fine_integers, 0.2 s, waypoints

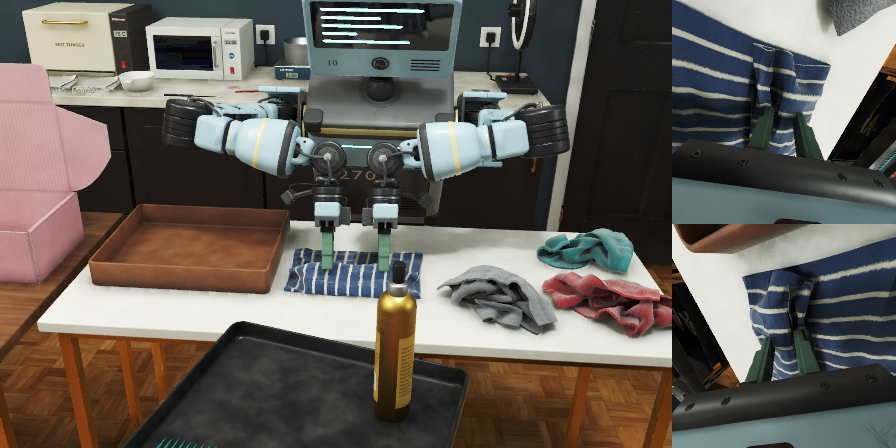R 514 -85 839, 41 3 -91, -91 -4 -41, 27. L 508 28 839, 41 2 -91, 91 5 41, 27. Base. Camera 1674 38 1477, -90 -8 -43, -9 100 1
51399,-8451,83943,-20249,19318,-4082,2670,50815,2753,83883,19409,20420,4450,2663,0,0,0

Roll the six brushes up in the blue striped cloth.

51460,-8426,83707,-20746,19784,-3415,2371,51001,2771,83718,19836,20881,3664,2360,7,1,0
